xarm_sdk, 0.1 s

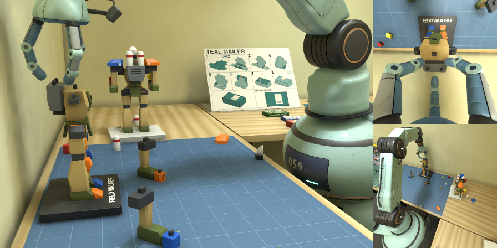R 614 -52 1033, 8 -8 -99, 71 71 0, 48, tips 0 -32 146, 28 16 147, -28 16 147. Base. Camera 719 646 1099, -45 -86 -23, -89 46 0
arm.set_servo_cartesian([613.6, -52.2, 1033.0, 179.9, 6.5, 135.1])
arm.set_gripper_position(285)
arm.move_thumb(0.0, -31.7, 146.4)
arm.move_index(27.6, 15.9, 146.8)
arm.move_middle(-27.8, 15.8, 146.8)
base.move(0.0, 0.0, 0.0)

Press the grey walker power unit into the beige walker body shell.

arm.set_servo_cartesian([613.6, -52.2, 1037.8, 179.9, 6.4, 135.0])
arm.set_gripper_position(284)
arm.move_thumb(0.0, -31.5, 146.5)
arm.move_index(27.3, 15.6, 146.7)
arm.move_middle(-27.6, 15.8, 146.9)
base.move(-0.1, 0.1, 0.0)
